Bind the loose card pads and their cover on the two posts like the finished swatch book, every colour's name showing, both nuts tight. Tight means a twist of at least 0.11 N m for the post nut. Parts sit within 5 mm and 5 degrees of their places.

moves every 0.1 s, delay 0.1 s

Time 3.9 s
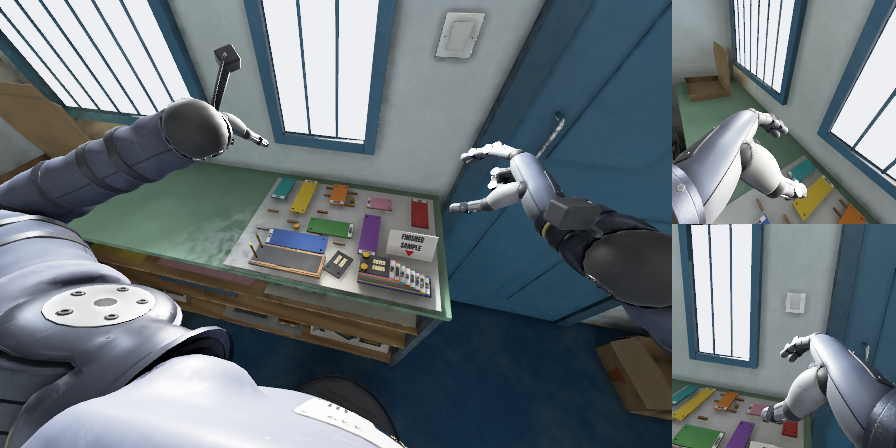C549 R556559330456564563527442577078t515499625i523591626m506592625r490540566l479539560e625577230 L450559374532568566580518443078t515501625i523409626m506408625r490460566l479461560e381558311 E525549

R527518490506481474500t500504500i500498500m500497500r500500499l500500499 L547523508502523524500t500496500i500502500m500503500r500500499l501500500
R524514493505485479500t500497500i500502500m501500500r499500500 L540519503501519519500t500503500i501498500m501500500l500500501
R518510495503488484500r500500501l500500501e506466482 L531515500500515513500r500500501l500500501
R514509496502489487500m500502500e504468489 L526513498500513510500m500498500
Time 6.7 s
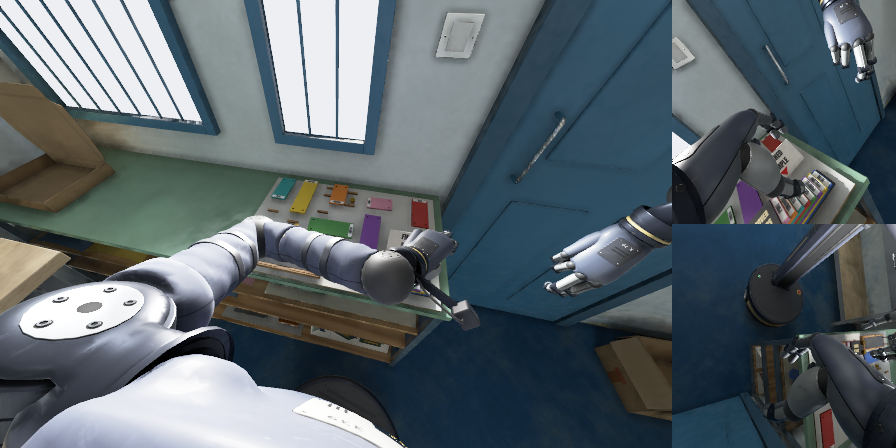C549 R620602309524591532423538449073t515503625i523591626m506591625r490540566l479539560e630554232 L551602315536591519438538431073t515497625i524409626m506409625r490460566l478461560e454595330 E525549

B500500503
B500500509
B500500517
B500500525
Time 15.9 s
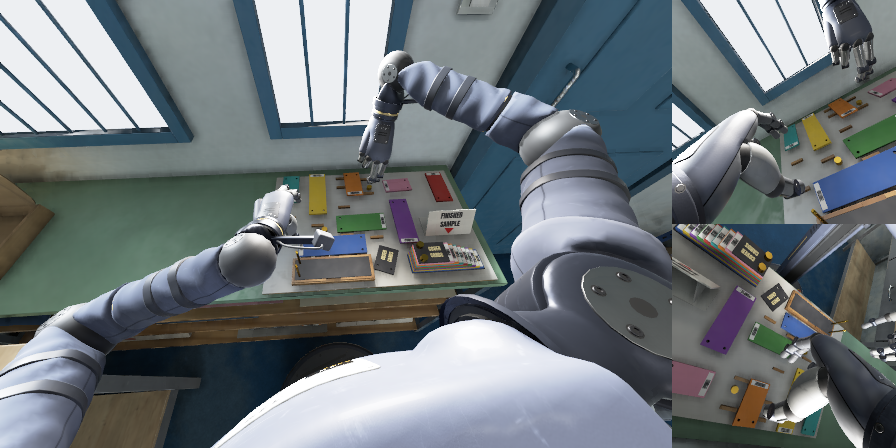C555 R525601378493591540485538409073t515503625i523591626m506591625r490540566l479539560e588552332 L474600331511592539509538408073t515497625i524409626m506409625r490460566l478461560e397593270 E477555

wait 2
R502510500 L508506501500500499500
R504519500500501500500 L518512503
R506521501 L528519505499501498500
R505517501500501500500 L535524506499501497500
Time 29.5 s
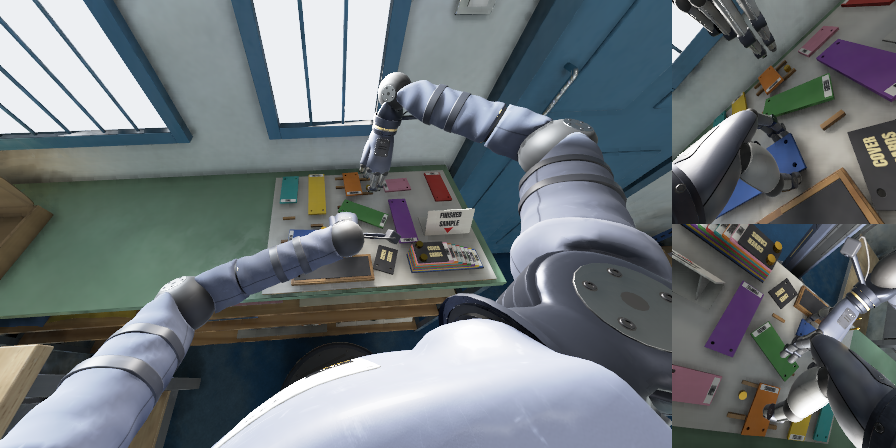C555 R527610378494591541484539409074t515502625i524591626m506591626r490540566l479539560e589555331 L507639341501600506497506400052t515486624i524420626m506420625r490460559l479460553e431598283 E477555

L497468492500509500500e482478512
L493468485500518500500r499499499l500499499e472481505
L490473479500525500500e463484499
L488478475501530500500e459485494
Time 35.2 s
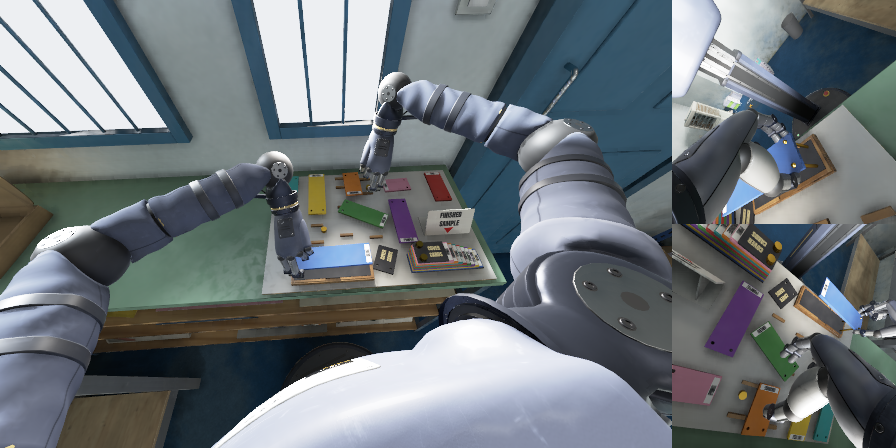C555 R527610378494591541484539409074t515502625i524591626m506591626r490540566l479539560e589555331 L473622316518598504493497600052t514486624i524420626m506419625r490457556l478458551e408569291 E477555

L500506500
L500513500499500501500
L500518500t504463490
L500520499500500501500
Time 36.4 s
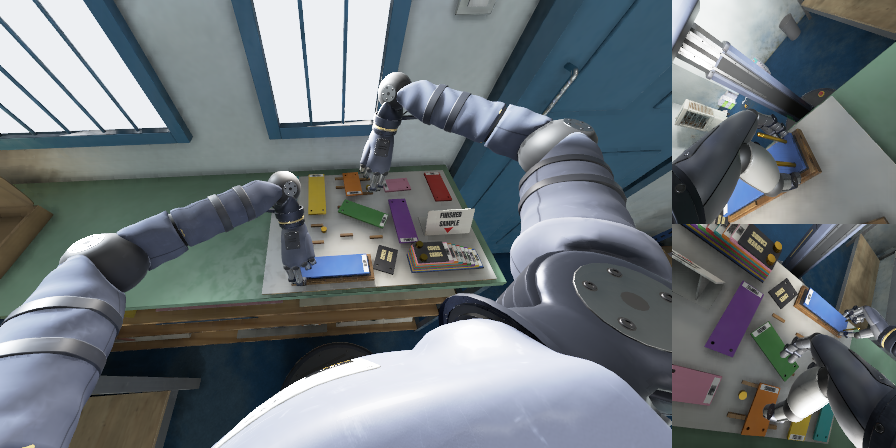C555 R527610378494591541484539409074t515502625i524591626m506591626r490540566l479539560e589555331 L473635316513599503493498600052t515486624i524420625m506419625r490457556l478458551e411574291 E477555

Lt501490499i500505500m500505499
Lt500501500i500499500m500499500
Lt500502500i500498500m500498500
Lt500503500i500497500m500497500
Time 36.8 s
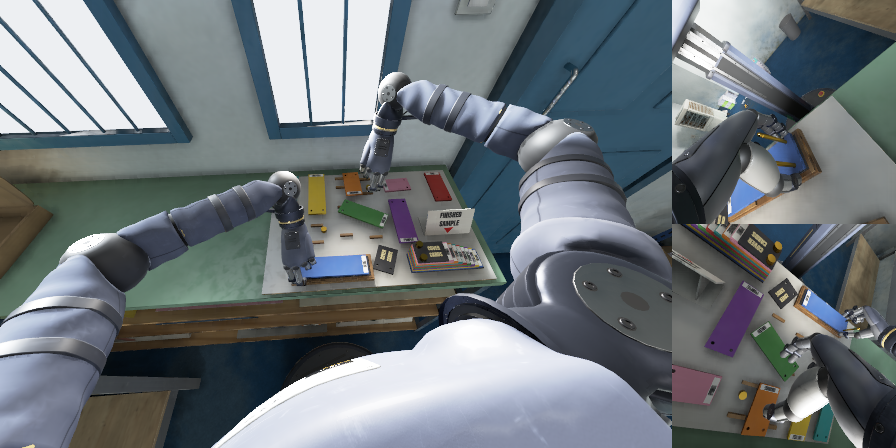C555 R527610378494591541484539409074t515502625i524591626m506591626r490540566l479539560e589555331 L473635316513599503493498600055t515489624i524418626m506418626r490457556l478458551e411574291 E477555

Lt500503500i500496500m500496500
Lt500510500i500490500m500491500r500502504l500501501
Lt500507500i500494500m500494500l501502505
Lr500502507l500501504
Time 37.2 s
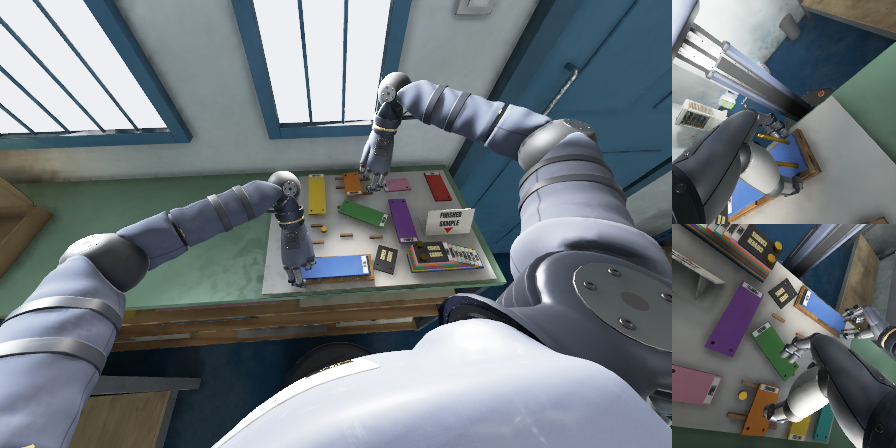C555 R527610378494591541484539409074t515502625i524591626m506591626r490540566l479539560e589555331 L473635316514599503493498600070t515495625i524410626m506411626r490458558l478459552e411574290 E477555

Lt501500500r500500504l500501503
L500498499t500499500r500500504l500500502
L500487499t500499500r500500502
L500475500r500500502l501500502
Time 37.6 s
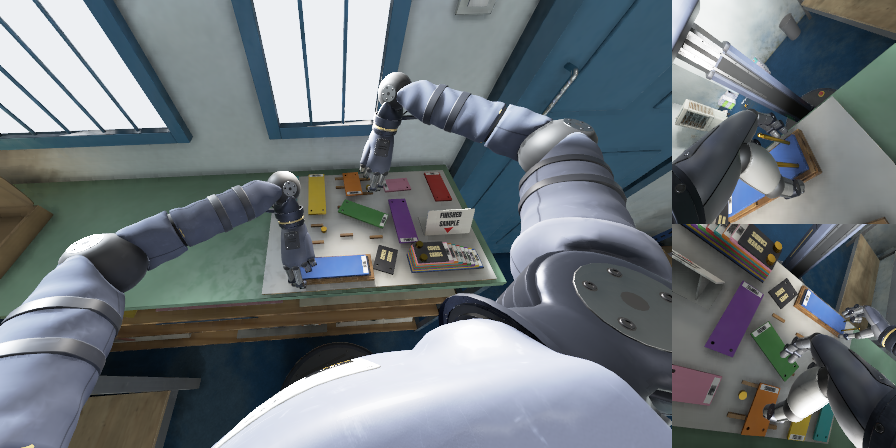C555 R527610378494591541484539409074t515502625i524591626m506591626r490540566l479539560e589555331 L473634316514599503493498600072t515497625i524410626m506410626r490459563l478460556e411574290 E477555

L500466500r500500502
L501463500501498500500l500500502
L505467499505489499500r500501501e485482498
L509473498509478498500e477486492
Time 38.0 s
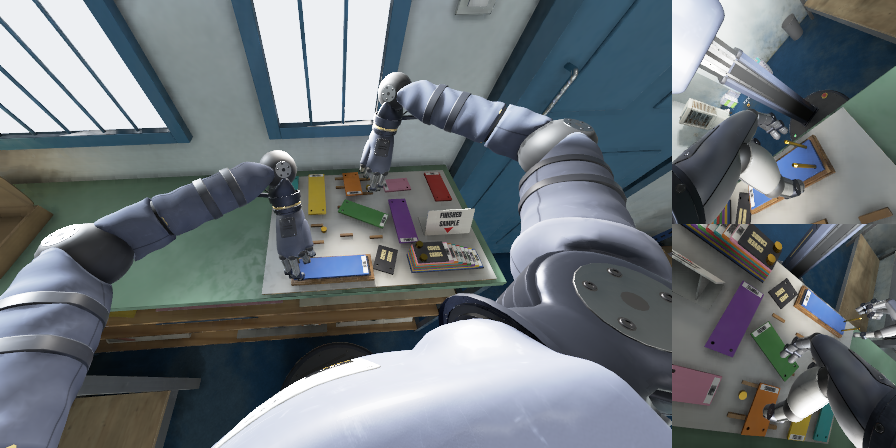C555 R527610378494591541484539409074t515502625i524591626m506591626r490540566l479539560e589555331 L474620316514599505490496599072t515497625i524410626m506410626r490459566l478460559e409569291 E477555

L511483501510470496500l501501501
L511492507510466493500
L510497517508464491500
L508499527505464489500
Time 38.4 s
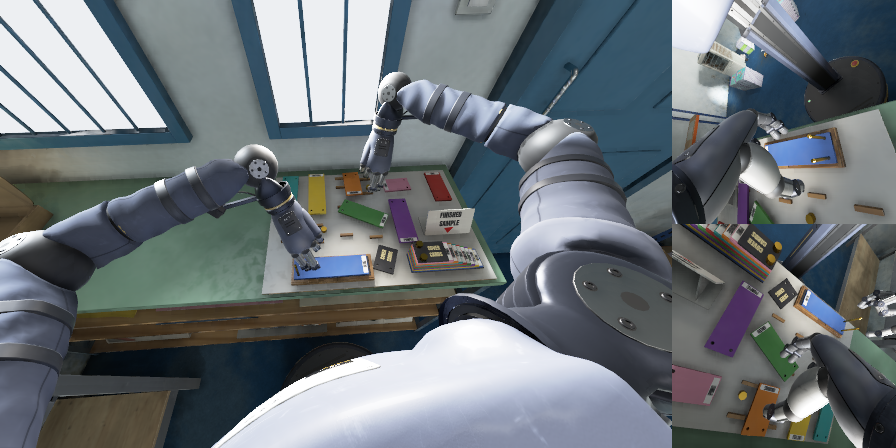C555 R527610378494591541484539409074t515502625i524591626m506591626r490540566l479539560e589555331 L479614319513596526447485584072t515497625i524410626m506410626r490460566l479461560e399566287 E477555

L506503539502464488500e492512490
L504507548501464488500e498512494
L502512554501466488500e504515497
L501516555501469488500e509517500
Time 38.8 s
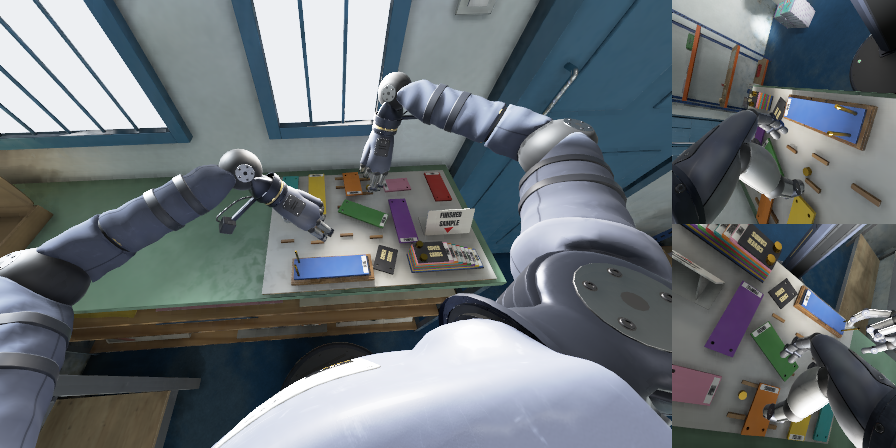C555 R527610378494591541484539409074t515502625i524591626m506591626r490540566l479539560e589555331 L481615337512593535410495544072t515497625i524410626m506410626r490460566l479461560e395571283 E477555

L500519555501473489500e514517502
L499519552502476490500
L499516541502481493500
L499512528501487495500
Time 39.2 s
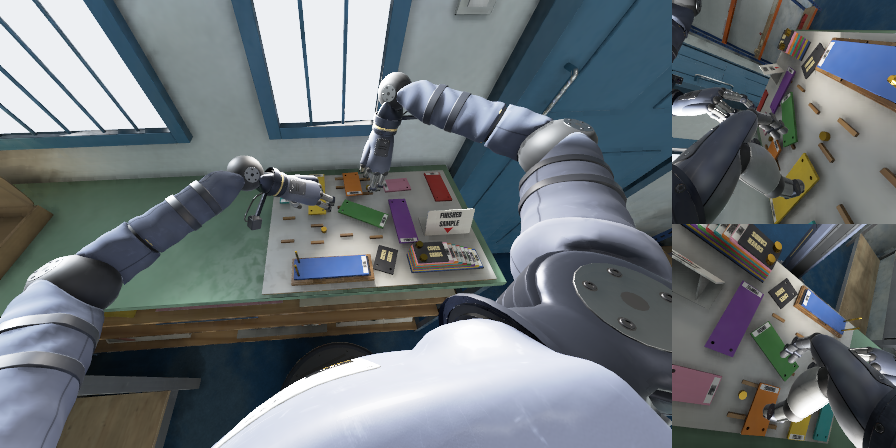C555 R527610378494591541484539409074t515502625i524591626m506591626r490540566l479539560e589555331 L481622359512591540401510507072t515497625i524410626m506410626r490460566l479461560e401578284 E477555

L500506515501493498500
L500503505
L500501500501500500500
hold
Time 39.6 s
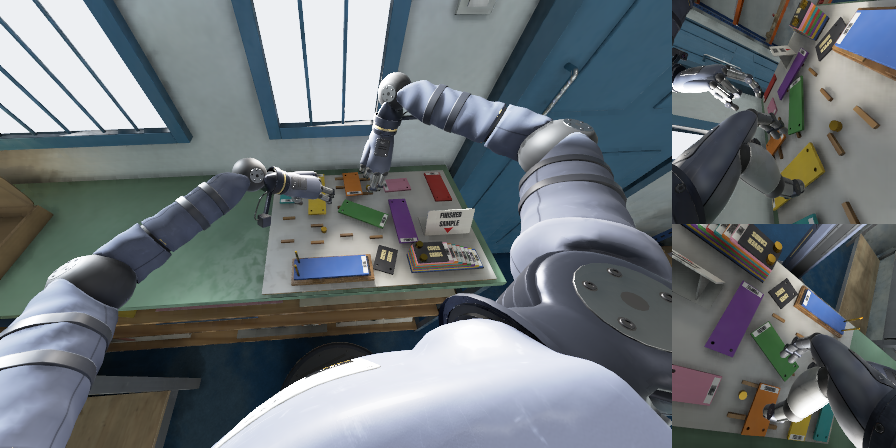C555 R527610378494591541484539409074t515502625i524591626m506591626r490540566l479539560e589555331 L482624365511590542401513498072t515497625i524410626m506410626r490460566l479461560e405580285 E477555

hold
L500504503495500502500t500501500i500499500m500499500
L501509506490500503500
L502512509485500504500
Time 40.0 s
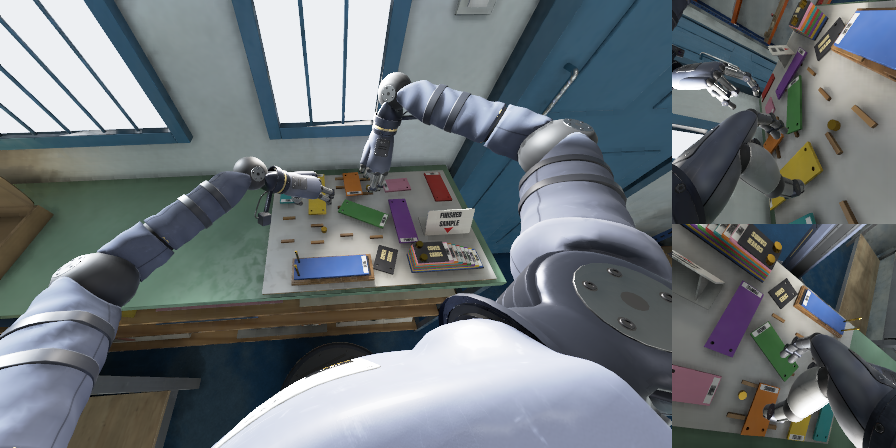C555 R527610378494591541484539409074t515502625i524591626m506591626r490540566l479539560e589555332 L482626366510592537401511498072t515497625i524409626m506409626r490460566l479461560e406580286 E477555

L502515511481500505500
L503515510481500505500e545484523
L503515508483499505500e549483521
L501513508487499504500e551485515
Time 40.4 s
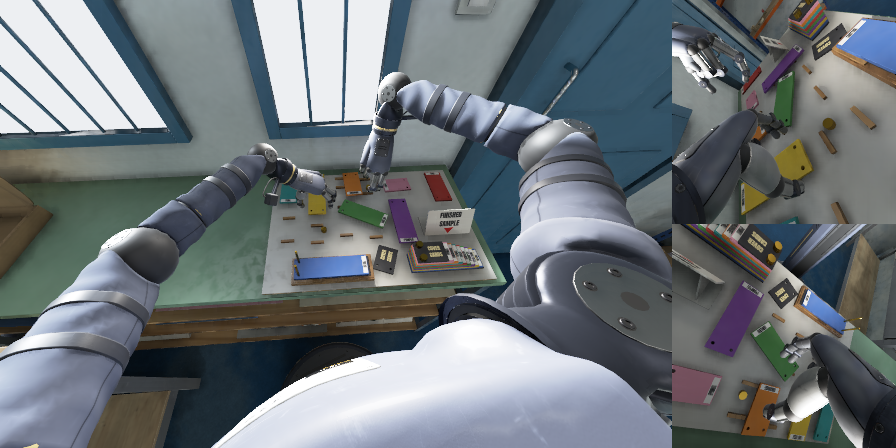C555 R527610378494591541484539409074t515502625i524591626m506591626r490540566l479539560e589555331 L482632369503599512400504496073t515497625i524409626m506409626r490460566l479461560e422575294 E477555

L500512505491500503500
L499512502
L499511500
L498508500500499500500
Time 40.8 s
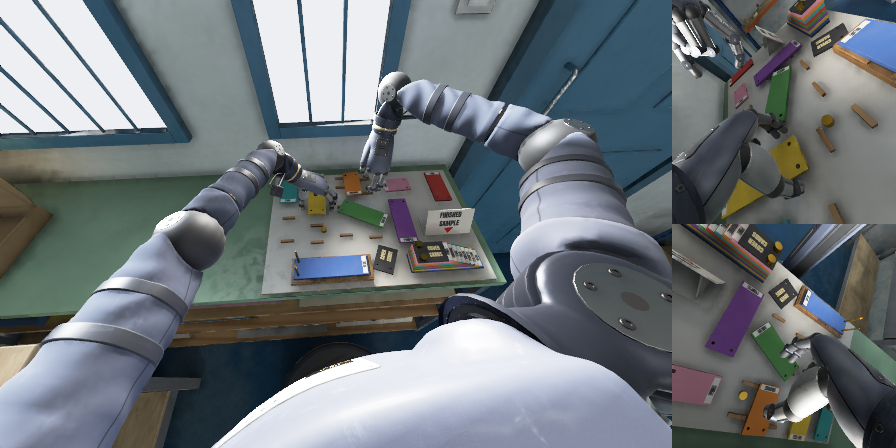C555 R527610378494591541484539409074t515502625i524591626m506591626r490540566l479539560e589555331 L482638370500600501400500496073t515497625i524409626m506409626r490460566l479461560e441571298 E477555

L499503500
hold
hold
Lt500497500i500502500m500503500
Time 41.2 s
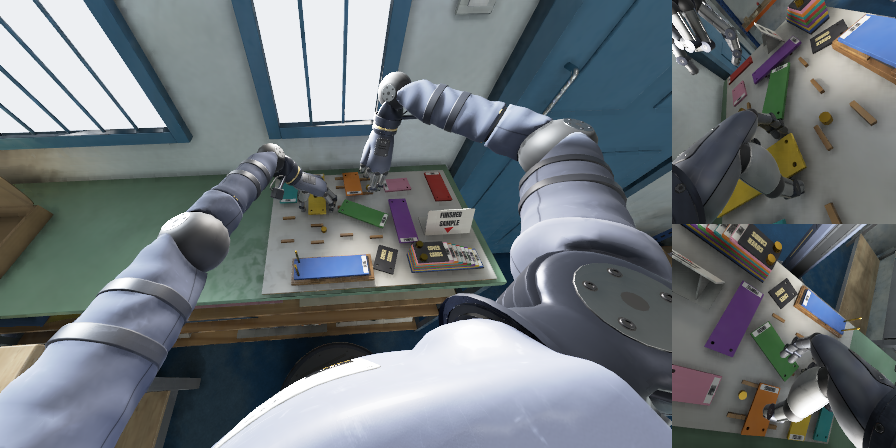C555 R527610378494591541484539409074t515502625i524591626m506591626r490540566l479539560e589555331 L482639370500600501400500495073t515497625i524409626m506409626r490460566l479461560e443571298 E477555

Lt500496500i500504500m500505500
Lt500496500
Lt500496500i500504500m500505500
Lt500496500i500504500m500505500
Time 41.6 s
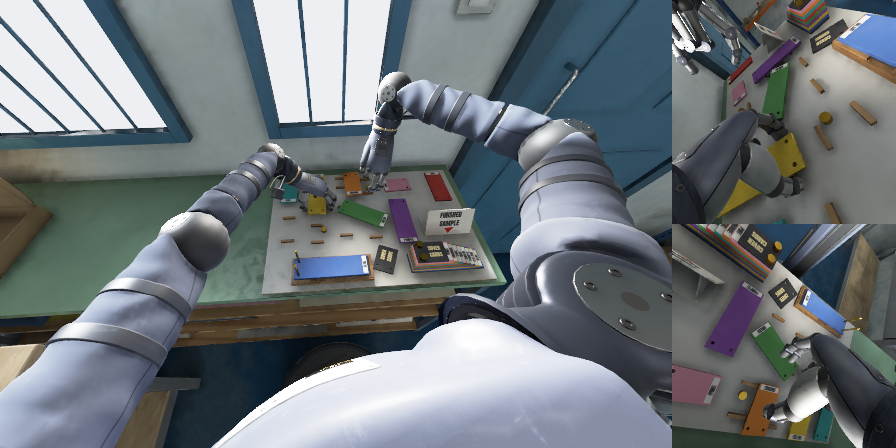C555 R527610378494591541484539409074t515502625i524591626m506591626r490540566l479539560e589555331 L482639370500600501400500495065t515494625i524413626m506414626r490460566l479461560e443571298 E477555

Lt500496500i500504500m500505500
Lt500496500i500504500m500505500
Lt500496500i500504500m500506500
Lt500501500i500505500m500501500
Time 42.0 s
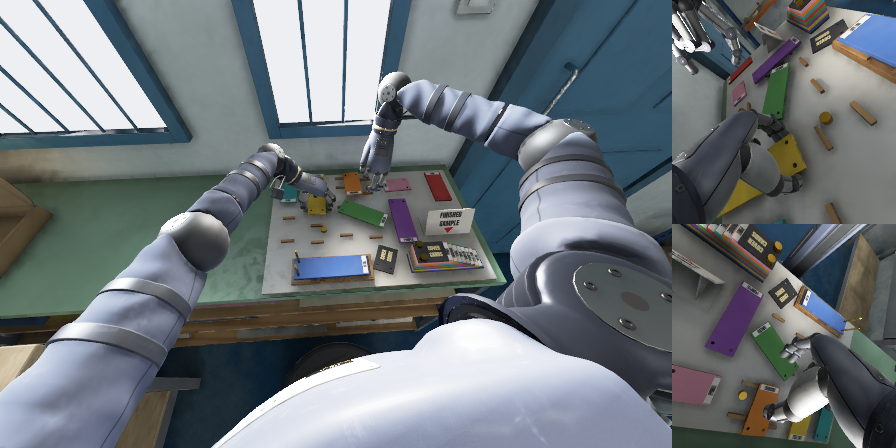C555 R527610378494591541484539409074t515502625i524591626m506591626r490540566l479539560e589555331 L482639370500600501400500495056t515490625i524418626m506419626r490460566l479461560e443571298 E477555

Li500505500m500500499
Lt500496500i500502500m500503499
Lt501480498i499507499m500510498r500500498l500499498
Lt502467494i499513498m500516496r500500497l500500497
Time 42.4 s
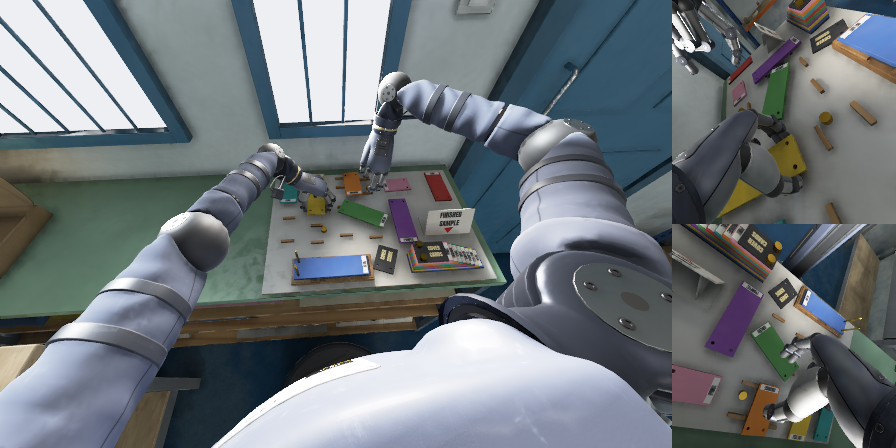C555 R527610378494591541484539409074t515502625i524591626m506591626r490540566l479539560e589555331 L482639370500600501400500495055t515491625i524421626m506420625r490460566l479461560e443571298 E477555

Lt503462491i498517497m500518495r500500497
Lt503464491r500500497l501500497
Lt503463490i498519496m499520494r500500497
Lr500500497l501499498
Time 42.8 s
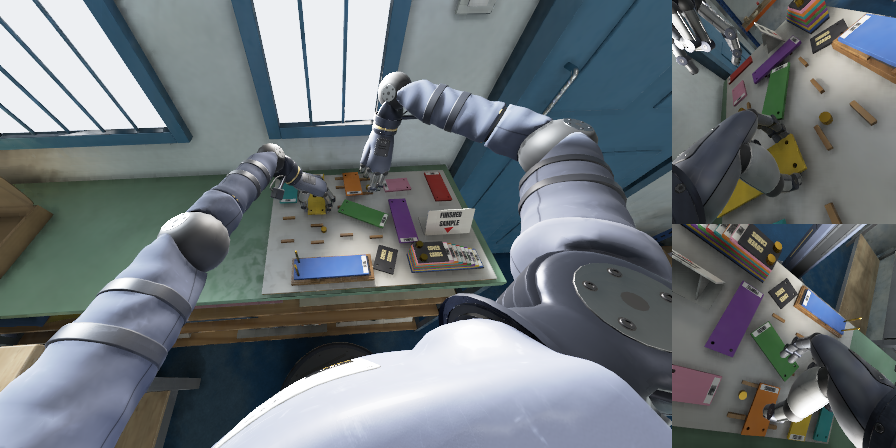C555 R527610378494591541484539409074t515502625i524591626m506591626r490540566l479539560e589555331 L482639370500600501400500495052t515488624i523421626m507421625r490460562l479461556e443571298 E477555

Lr500500497l500500498
L500499500
L500489500r500499497l500500498
L500476499500501500500
L497470490500508499500
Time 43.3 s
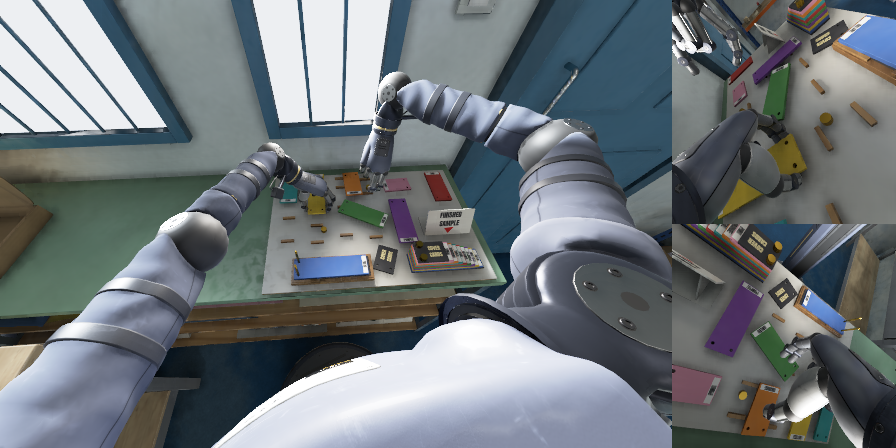C555 R527610378494591541484539409074t515502625i524591626m506591626r490540566l479539560e589555331 L482637370500600500400500495052t515488624i523421625m506421625r490460559l479461553e441571298 E477555

L496471479500517498500i499518497r499499499l500499499
L494478469501525497500
L493484464502531496500e474494497
L493488461502533495500t502463491r500499499l500499499e477493497
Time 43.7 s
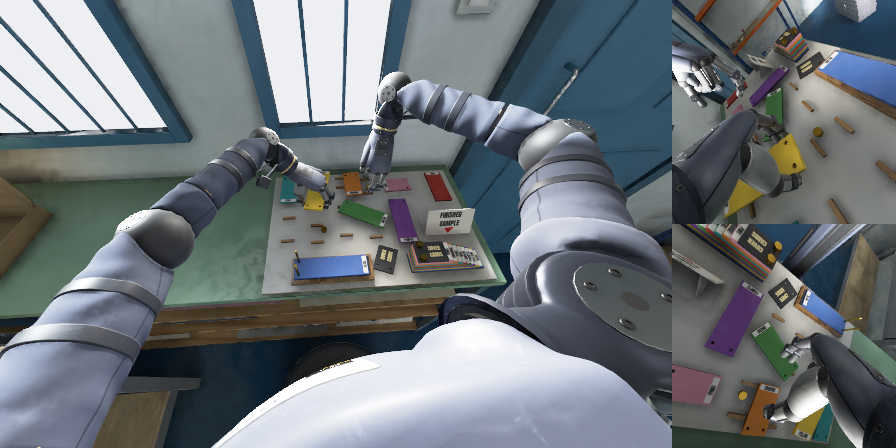C555 R527610378494591541484539409074t515502625i524591626m506591626r490540566l479539560e589555331 L481626362502600501402502518052t515488624i523421625m506421625r490459557l478459552e428569297 E477555

L493489460501533495500e481496496
L493490459502534496500e483500495
L493489460503534496500e483500494
L493489460503533495500e483500494
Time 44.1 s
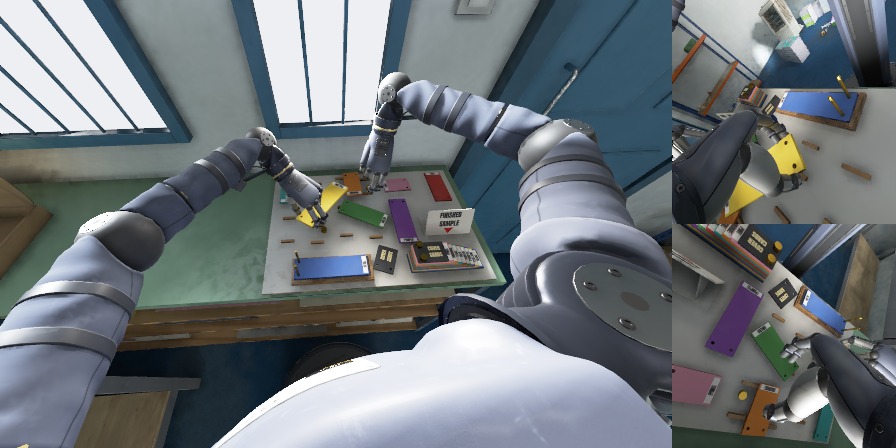C555 R527610378494591541484539409074t515502625i524591626m506591626r490540566l479539560e589555331 L478621345509600502422506562052t515488624i523421625m506421625r490458556l478459551e419567295 E477555

L493490461504533496500e484498494
L493490461505533496500e484497494
L493490461505532496500e485496495
L494493467504528497500
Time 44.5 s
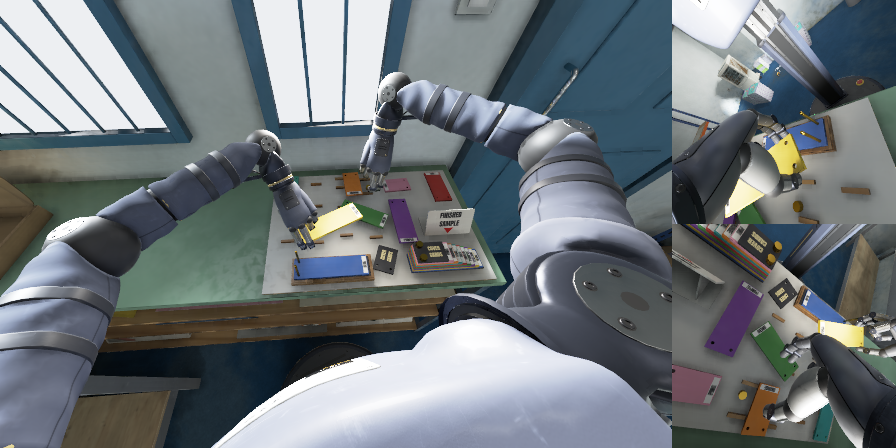C555 R527610378494591541484539409074t515502625i524591626m506591626r490540566l479539560e589555331 L475617328516599503461504592052t515488624i523421625m506421625r490458556l478459551e411567293 E477555

L496496475503522497500
L497503484502513498500
L499509492501506499500
L500509497
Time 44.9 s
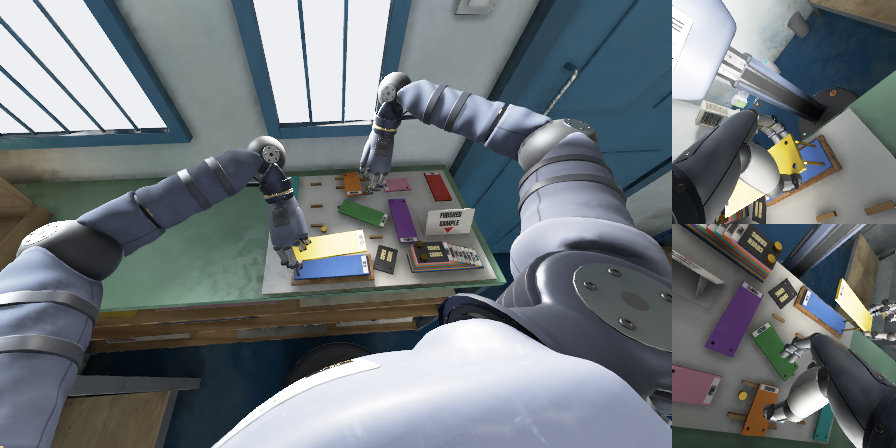C555 R527610378494591541484539409074t515502625i524591626m506591626r490540566l479539560e589555331 L473615317521598502492499600052t515488624i523421625m506421625r490458556l478458551e406566291 E477555

L500503499499501500500
L500500500
hold
hold
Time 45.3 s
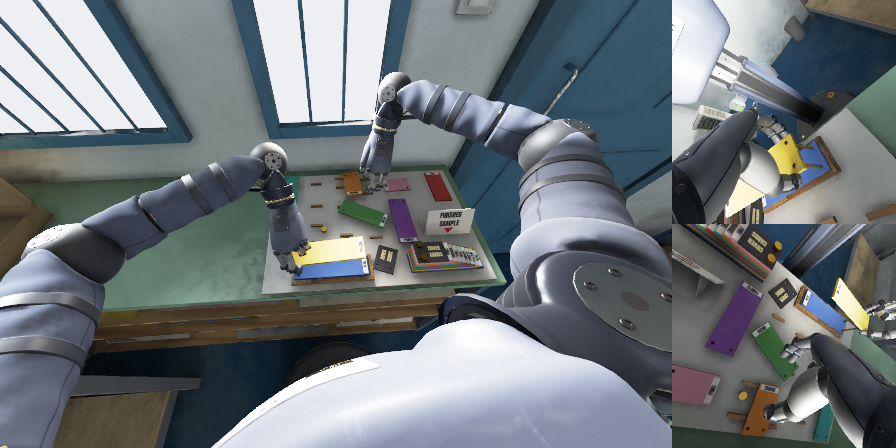C555 R527610378494591541484539409074t515502625i524591626m506591626r490540566l479539560e589555331 L473617316521598501494500600052t515488624i523421625m506421625r490458556l478458551e407568290 E477555

L501501499
L502503499499501500500
L501504499
L500504499
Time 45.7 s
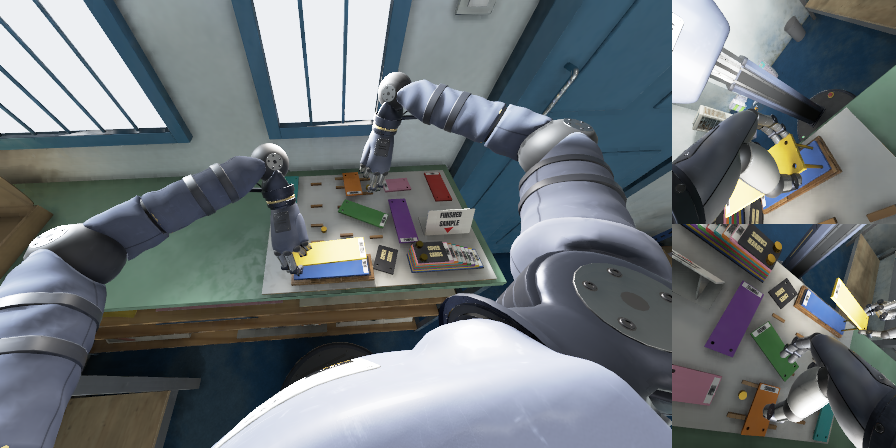C555 R527610378494591541484539409074t515502625i524591626m506591626r490540566l479539560e589555331 L473618316521598501495500600052t515488624i523421625m506421625r490458556l478458551e407568291 E477555

L500504499
L500505499
Lt501463491r500499500
L500501500
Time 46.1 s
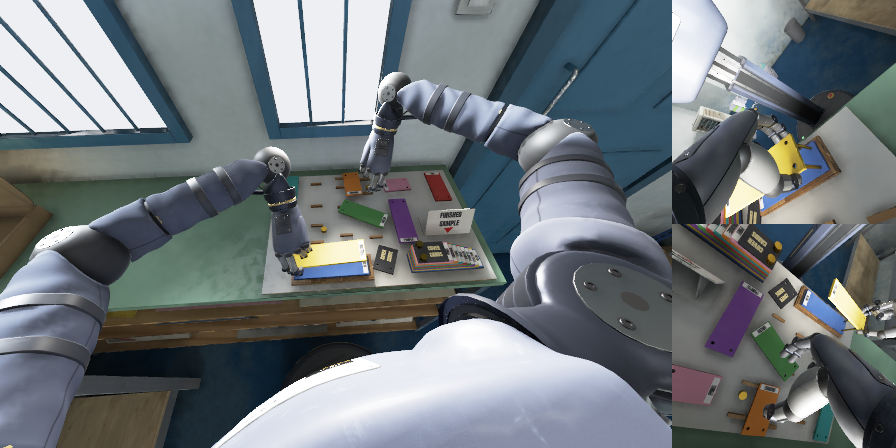C555 R527610378494591541484539409074t515502625i524591626m506591626r490540566l479539560e589555331 L473620316521598500495501600052t515488624i523421625m506421625r490458556l478458551e408569291 E477555

hold
hold
hold
L500500500500500499500
L499501500500499499500
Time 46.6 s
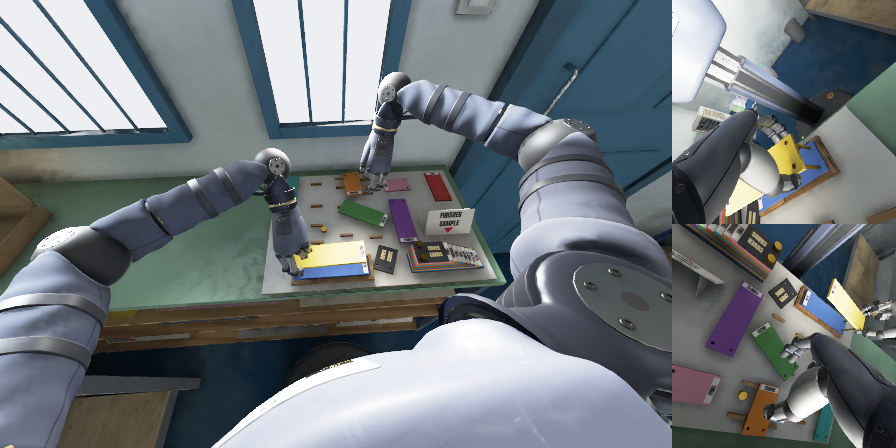C555 R527610378494591541484539409074t515502625i524591626m506591626r490540566l479539560e589555331 L473620316521598500495501600052t514488624i523421625m506421625r490457556l478459551e408569291 E477555

L499502500
L499502500
L500502500
L500502500
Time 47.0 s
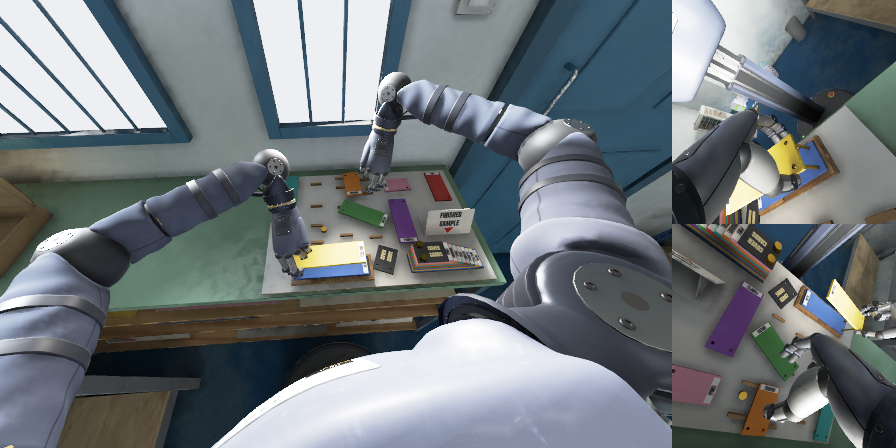C555 R527610378494591541484539409074t515502625i524591626m506591626r490540566l479539560e589555331 L473621316522598500494501600052t514488624i523421625m506421625r490457556l478459551e407570290 E477555

hold
L500502499500500501500
L501502500500500502500
L501503500500500502500
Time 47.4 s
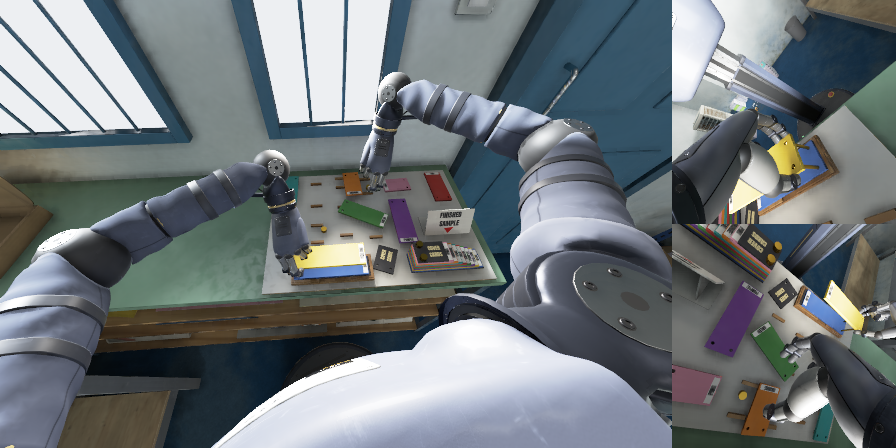C555 R527610378494591541484539409074t515502625i524591626m506591626r490540566l479539560e589555331 L473621316521598500494501600052t513488624i523421625m506421625r490457556l478459551e407570290 E477555

L501501500500500502500
L500500500t504463491
hold
hold
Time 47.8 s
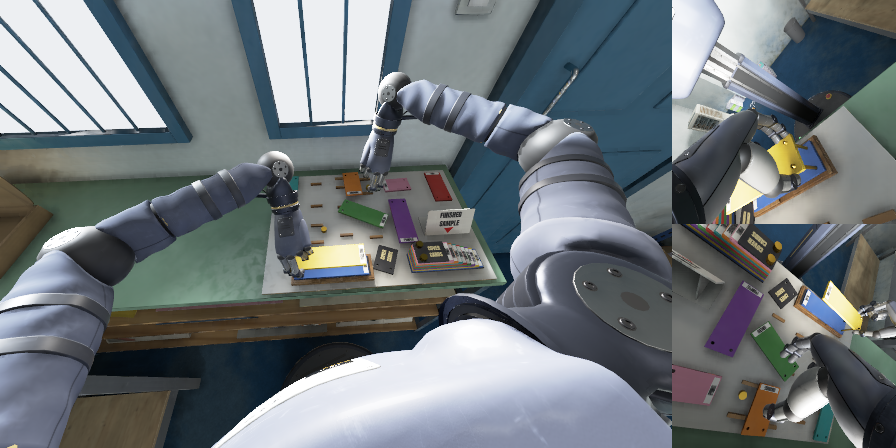C555 R527610378494591541484539409074t515502625i524591626m506591626r490540566l479539560e589555331 L473622316518598500494501600052t514488624i523421625m506421625r490457556l478459551e409570291 E477555

L500505500499499500500
L500511500499499501500
L500517500499499501500
L500520500e504506500
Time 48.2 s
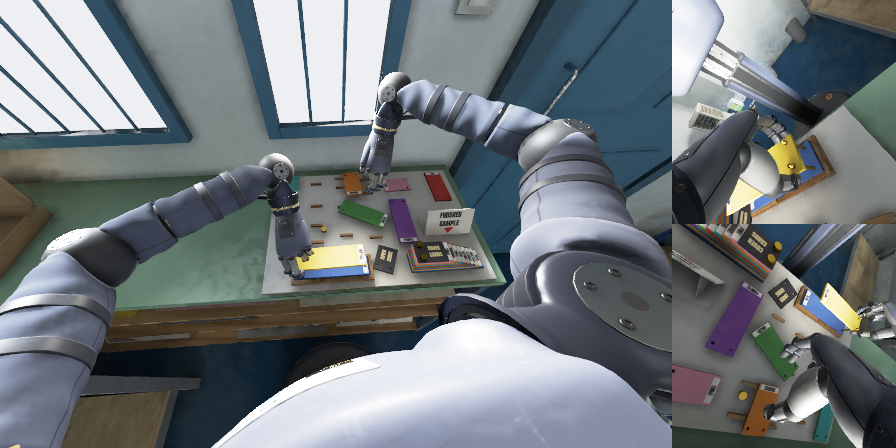C555 R527610378494591541484539409074t515502625i524591626m506591626r490540566l479539560e589555331 L473625316517598500493502600052t514488624i523421625m506421625r490457556l478459551e409571291 E477555

L500519500500500501500
L500515500500500502500
L501512500500500502500
L501509500500500502500
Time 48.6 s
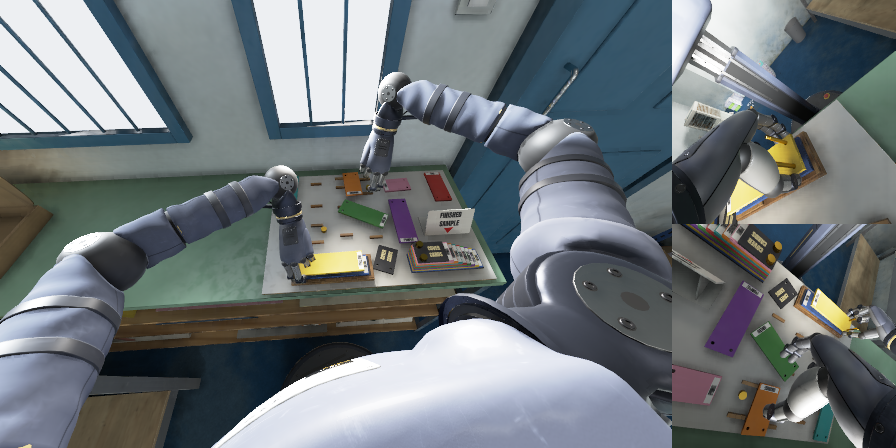C555 R527610378494591541484539409074t515502625i524591626m506591626r490540566l479539560e589555331 L473633316515599499493502600052t514488624i523421625m506421625r490457556l478459551e411574291 E477555

L500505500
hold
hold
L500500500t503471495i499514498m500515496
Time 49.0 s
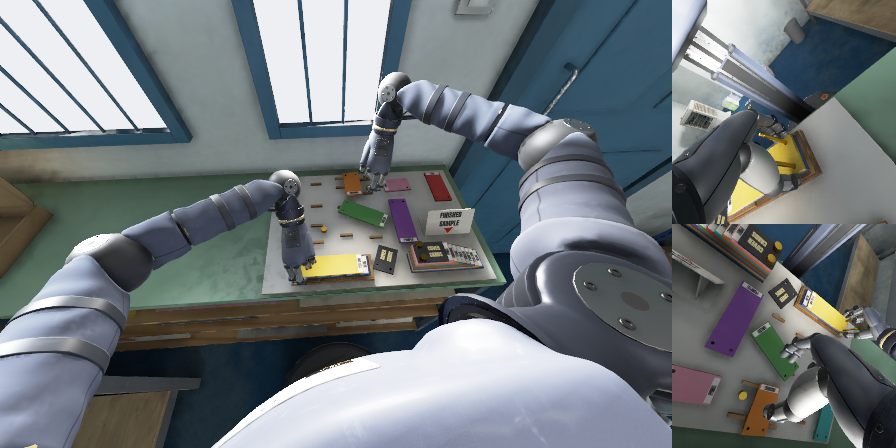C555 R527610378494591541484539409074t515502625i524591626m506591626r490540566l479539560e589555331 L473635316513599499493502600052t514488624i523421625m506421625r490457556l478459551e412575291 E477555

Lt501490499i500505499m500505499
Lt500501500i500499500m500499500
Lt500502500i500498500m500498500
Lt500503500i500497500m500497500
Lt500503500i500496500m500496500
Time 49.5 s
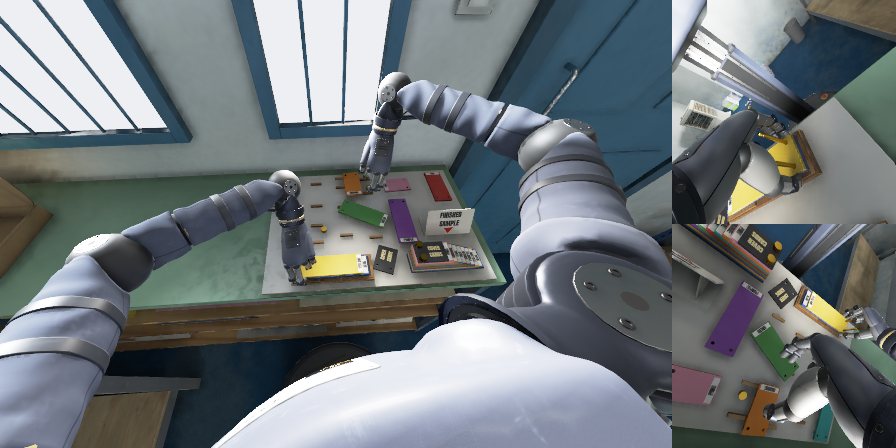C555 R527610378494591541484539409074t515502625i524591626m506591626r490540566l479539560e589555331 L474635316514599499493502600057t515491624i524419625m506419625r490457556l478459551e412575291 E477555

Lt500509500i500490500m500490500r500501502l500500503
Lt500506500i500493500m500493500r500502506l500501503
Lt500503500r500501504l501502506
Ll500501503
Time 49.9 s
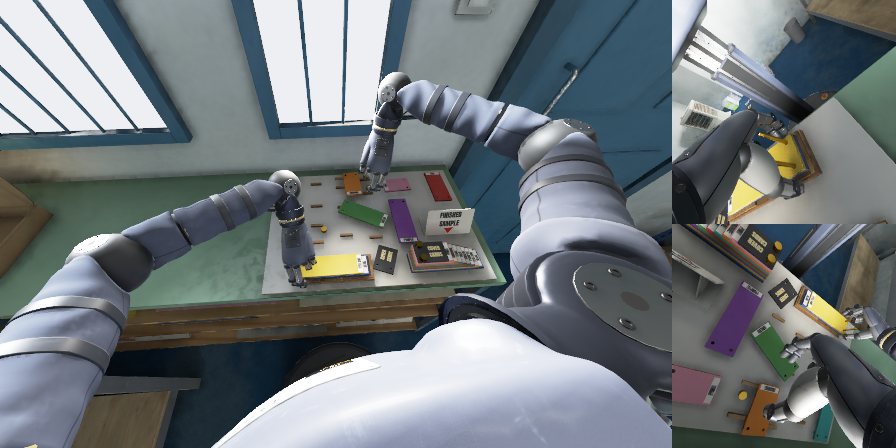C555 R527610378494591541484539409074t515502625i524591626m506591626r490540566l479539560e589555331 L474635316514599499493502600072t515498624i524410625m506410626r490459560l478459554e412575291 E477555

R501500500500502501500 L500498499t500499500r500500502l500500503
R505503498500509503500 L500487499l500500502
R511507496499517506500 L500474500r500500502
R516511495499525510500 L500465500501499500500r500500502
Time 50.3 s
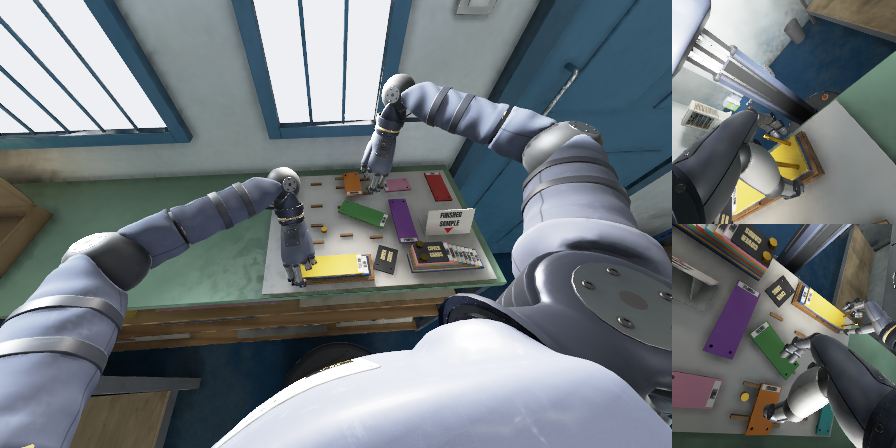C555 R529611378495591541474538411074t515502625i524591626m506591626r490540566l479539560e591556330 L474631316514599499493502600072t515497624i524410625m506410626r490459562l478460558e412574291 E477555

R520513494499530512500 L498463499501497501500r500500502l501500501e489481501
R521513493498533513500 L490467498505488501500r500500502e475482493
R520513493498534514500 L482474497509477501500e460485482
R520513493499533513500 L475484496511469499500r500501501l500501501
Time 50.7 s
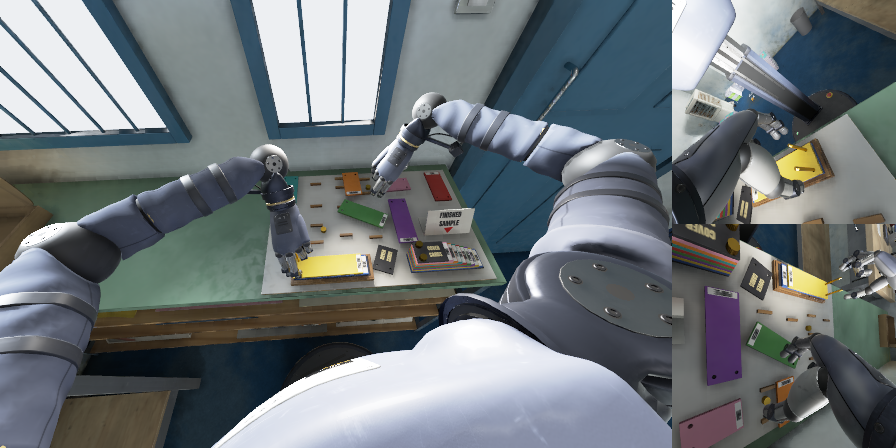C555 R537617375497591541432528433074t515502625i524591626m506591626r490540566l479539560e603557320 L470617316512599507480496598072t515497624i524410625m506410626r490459565l479460559e405567290 E477555

R520513493500533513500 L471493495512465497500r500501501
R520513493500533513500 L470497495510463496500
R520513494500531512500 L471499496507463494500
R516511495500525510500 L470500497505463492500e462501450
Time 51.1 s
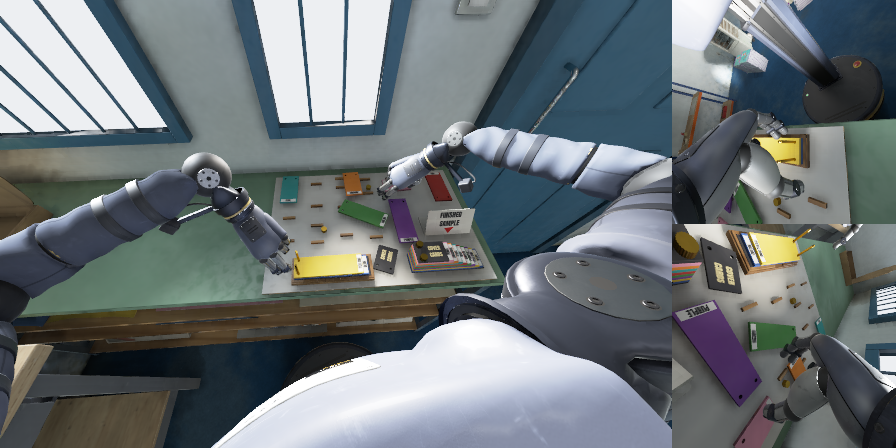C555 R546622372501591541404512475074t515502625i524591626m506591626r490540566l479539560e616554306 L459613315507596527433484573072t515497624i524410625m506410626r490460566l479461560e384565275 E477555

R511507497500518507500 L469501498503462491500e466501447
R505503498500509504500 L468504497502462491500
L469507497503463490500
L469508498504463490500
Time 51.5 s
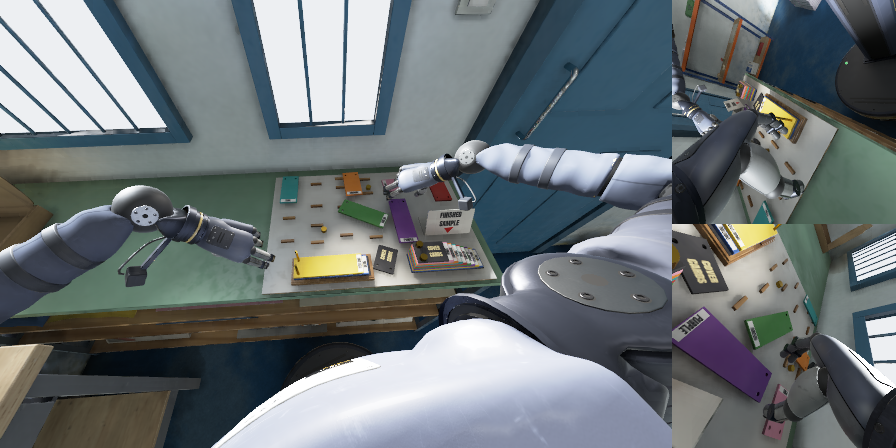C555 R550625371501592540400503497074t515502625i524591626m506591626r490540566l479539560e620550299 L445614315501594534403492524072t515497624i524410625m506410626r490460566l479461560e369567253 E477555

L471509498504465490500
L477508498504472491500
L483507498503480494500
L491504499501489497500
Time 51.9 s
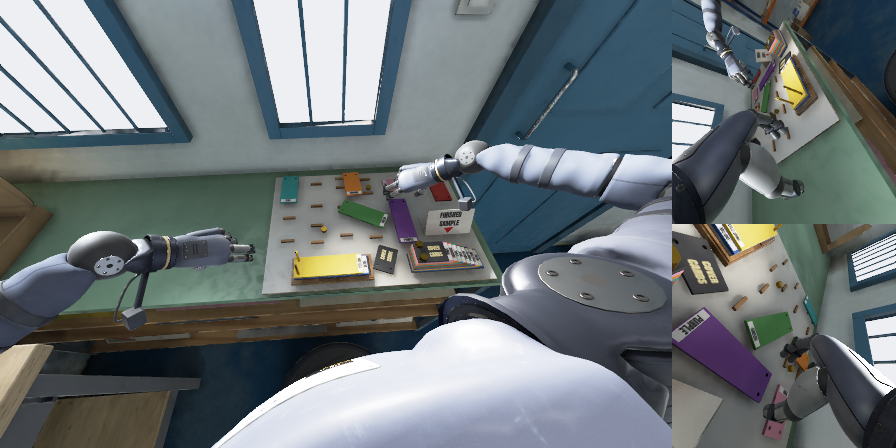C555 R550625371501591540400503496074t515502625i524591626m506591626r490540566l479539560e620550299 L434618314497592539403506477072t515497624i524410625m506410626r490460566l479461560e363568232 E477555

hold
hold
hold
R500500500
R500503502496500500500
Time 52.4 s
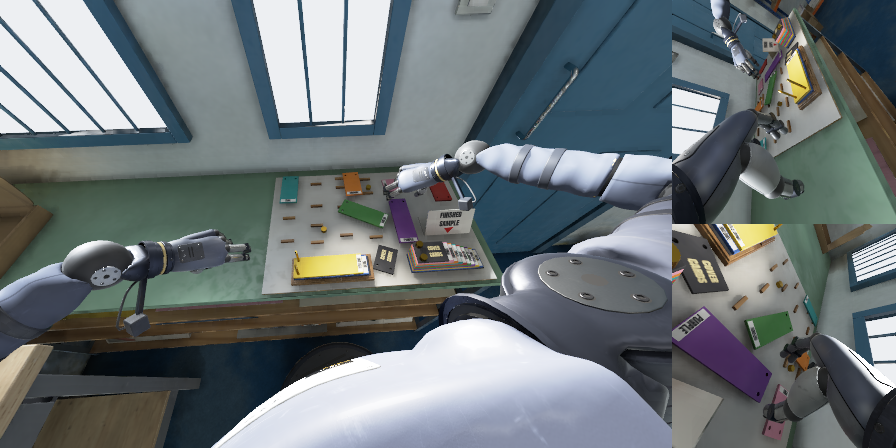C555 R550625371501591540400503496074t515502625i524591626m506591626r490540566l479539560e620550299 L432619314496592539405508471072t515497624i524410625m506410626r490460566l479461560e363568228 E477555

R500508505490500500500
R501513509483500500500
R501517512478500500500
R500518511478500500500e477517529
